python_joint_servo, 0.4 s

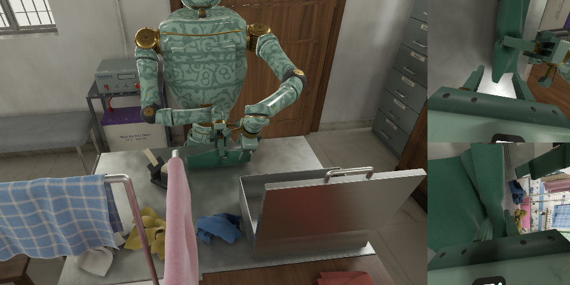R joints 49 4 -89 97 7 -110 33, 487 57 47, 93 2 -37, 37 0 93, 25. L joints 82 23 -75 67 140 -127 3, 519 128 104, -38 -18 -91, -92 -2 39, 62. Torso joints 293. Base. Camera 1381 25 769, -81 0 -59, 3 100 -3
right.servo_j([0.853, 0.078, -1.546, 1.695, 0.126, -1.921, 0.572])
right.gripper.move(0.025)
left.servo_j([1.436, 0.394, -1.300, 1.165, 2.450, -2.210, 0.045])
left.gripper.move(0.062)
torso.move(0.293)
base.move(0.000, 0.000, 0.000)

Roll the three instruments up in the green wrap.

right.servo_j([0.854, 0.079, -1.546, 1.698, 0.125, -1.921, 0.572])
right.gripper.move(0.015)
left.servo_j([1.498, 0.135, -1.423, 0.839, 2.611, -2.367, 0.093])
